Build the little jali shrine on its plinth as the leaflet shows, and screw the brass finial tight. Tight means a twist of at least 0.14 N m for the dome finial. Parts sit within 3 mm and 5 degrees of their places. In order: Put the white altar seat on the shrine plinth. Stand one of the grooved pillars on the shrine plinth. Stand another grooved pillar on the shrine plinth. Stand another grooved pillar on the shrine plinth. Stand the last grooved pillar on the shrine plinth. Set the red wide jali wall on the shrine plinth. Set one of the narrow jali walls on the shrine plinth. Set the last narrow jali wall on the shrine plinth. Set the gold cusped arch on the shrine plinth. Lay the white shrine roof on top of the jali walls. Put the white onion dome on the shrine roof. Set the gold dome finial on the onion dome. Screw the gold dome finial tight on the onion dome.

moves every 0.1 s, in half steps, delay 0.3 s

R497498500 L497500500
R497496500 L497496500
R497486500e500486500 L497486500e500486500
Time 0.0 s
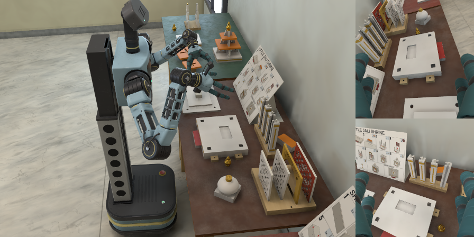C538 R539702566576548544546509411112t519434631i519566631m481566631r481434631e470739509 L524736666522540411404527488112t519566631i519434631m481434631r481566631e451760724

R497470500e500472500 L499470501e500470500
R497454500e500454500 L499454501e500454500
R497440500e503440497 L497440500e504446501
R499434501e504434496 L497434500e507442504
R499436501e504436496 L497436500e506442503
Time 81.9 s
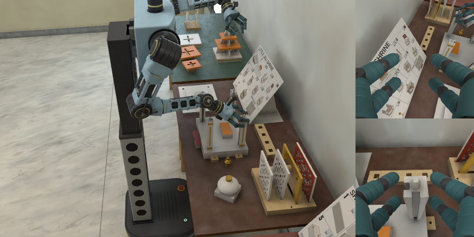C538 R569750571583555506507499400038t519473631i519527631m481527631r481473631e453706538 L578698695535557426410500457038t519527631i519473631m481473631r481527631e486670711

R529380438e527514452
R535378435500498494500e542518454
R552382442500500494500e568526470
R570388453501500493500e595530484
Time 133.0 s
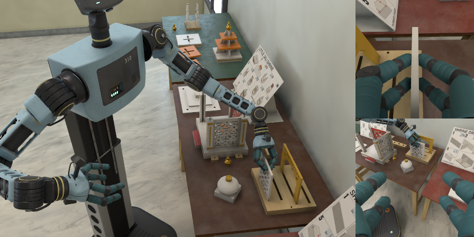C538 R447681414574544552558500418070t519457631i519543631m481543631r481457631e353681435 L584762501509567426400504491001t519509630i519491631m481491631r481509630e514696572

L499458501
L497438506
L496424513500496500500
L490408532499490501500
L484394550499482501500
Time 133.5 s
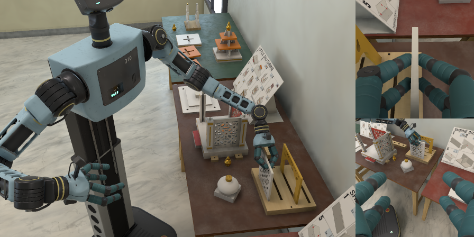C538 R447681414574544552558500418070t519457631i519543631m481543631r481457631e353681435 L584757501510567426401504491001t519509630i519491631m481491631r481509630e513697575

L478384566499478501500
L475378572499476501500
L473376572497474500500
L473376572499474501500
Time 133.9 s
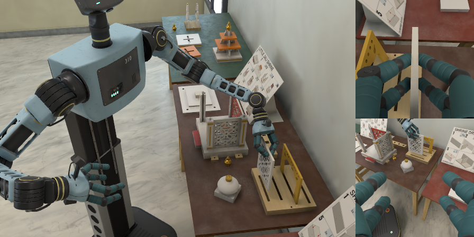C538 R447681414574544552558500418070t519457631i519543631m481543631r481457631e353681435 L582741508516567427402504482001t519509630i519491631m481491631r481509630e510694590

L474376571499474501500
L473378572499474501500
L470386581499472501500
L466398591499468501500t500480489i500532479r500469479
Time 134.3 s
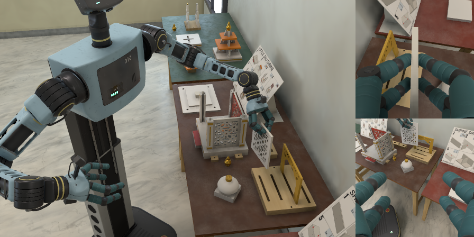C538 R447681414574544552558500418070t519457631i519543631m481543631r481457631e353681435 L579721520527567430406504467001t519509630i519491631m481491631r481509630e505684608

L464422608499462501500
L462446622499456501500
L460470634500450500500
L460486639500448500500
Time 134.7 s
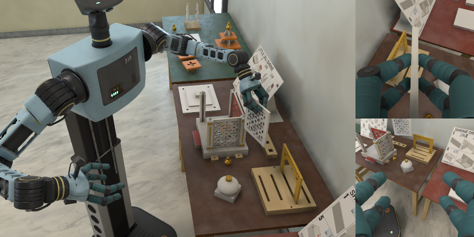C538 R447681414574544552558500418070t519457631i519543631m481543631r481457631e353681435 L574704534538566435413503451001t519509630i519491631m481491631r481509630e494679618

L466496642501448501500
L473500643500450503500
L479502646500450503500
L482502645499452501500e410504486
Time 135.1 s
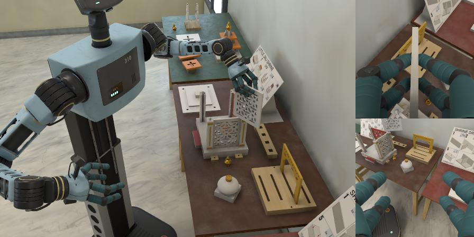C538 R446681414574544552558500418070t519457631i519543631m481543631r481457631e353681435 L568700556554566448429502429001t519509630i519491631m481491631r481509630e473685619

L479502646500452503500e420504481
L473502646501450501500e427522464
L465502643501450501500e431526454
L458504640499450501500e434520457
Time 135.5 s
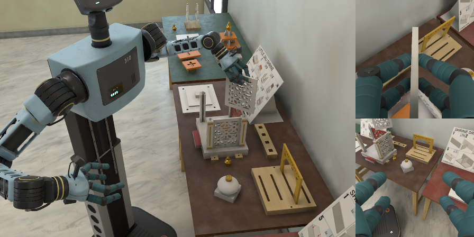C538 R446681414574544552558500418070t519457631i519543631m481543631r481457631e353681435 L565700579566566463450501413001t519509630i519491631m481491631r481509630e458686617

L450504636499448501500
L447504633499448501500
L444504625500448503500
L446506613500452503500
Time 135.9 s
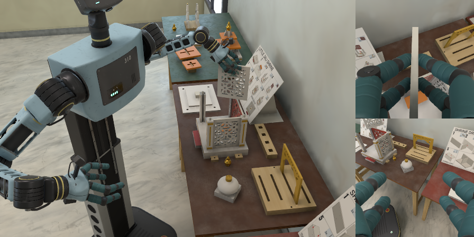C538 R446681414574544552558500418070t519457631i519543631m481543631r481457631e353681435 L560700599572566479472500404001t519509630i519491631m481491631r481509630e449689611

L453520585501460501500
L465534557501472501500
L479532529
hold
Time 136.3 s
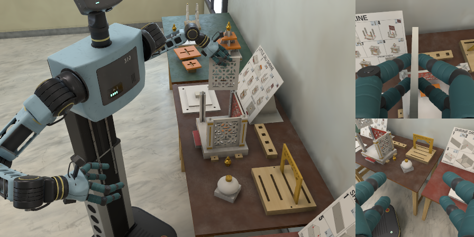C538 R446681414574544552558500418070t519457631i519543631m481543631r481457631e353681435 L550701620574567501502500400001t519509630i519491631m481491631r481509630e439690605

L496508504500496500500
hold
hold
hold
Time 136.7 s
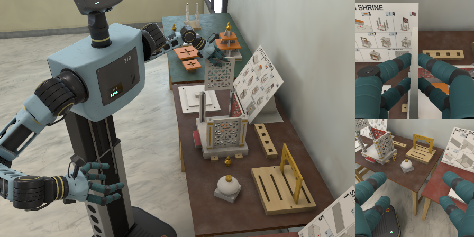C538 R446681414574544552558500418070t519457631i519543631m481543631r481457631e353681435 L547705623574567506508500400001t519509630i519491631m481491631r481509630e436691601

hold
hold
L501502501
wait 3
L501510499501500501500
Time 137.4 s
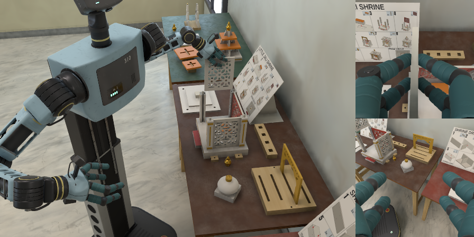C538 R446681414574544552558500418070t519457631i519543631m481543631r481457631e353681435 L547705624574567507509500400001t519509630i519491631m481491631r481509630e436691601

L503520497
L503526497501498501500
L501526499t500481490m500532478r500469478
L500524500
L500522500
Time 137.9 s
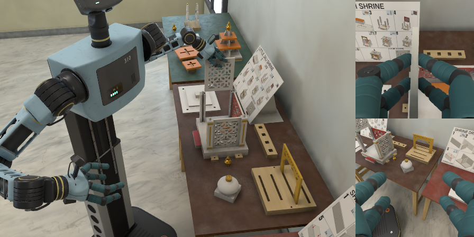C538 R446681414574544552558500418070t519457631i519543631m481543631r481457631e353681435 L548707623574567507509501400001t519509630i519491631m481491631r481509630e437692600

hold
L500508500
hold
hold
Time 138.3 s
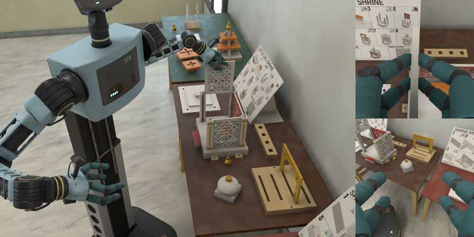C538 R446681414574544552558500418070t519457631i519543631m481543631r481457631e353681435 L548711623574567508510501400001t519509630i519491631m481491631r481509630e436693599

hold
L500526500
L500556500e493506483
L500586500
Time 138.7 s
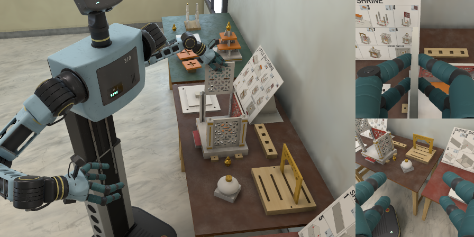C538 R446681414574544552558500418070t519457631i519543631m481543631r481457631e353681435 L548712623574567508510501400001t519509630i519491631m481491631r481509630e436693599

L499602501
L499610499
L499616499
L499616499
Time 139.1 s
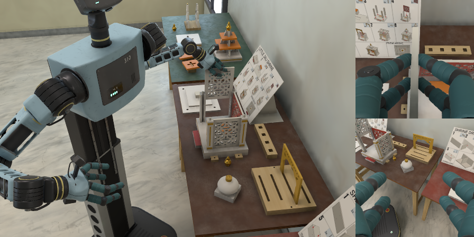C538 R446681414574544552558500418070t519457631i519543631m481543631r481457631e353681435 L548721623574567508510501400001t519509630i519491631m481491631r481509630e436694596

L497614500
L497600500
L497582500
L499560499
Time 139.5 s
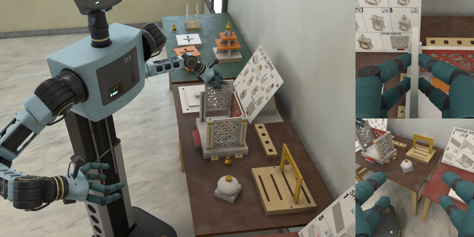C538 R446681414574544552558500418070t519457631i519543631m481543631r481457631e353681435 L548742623574567508510501400001t519509630i519491631m481491631r481509630e437698591

L499544499
L499526499
hold
hold
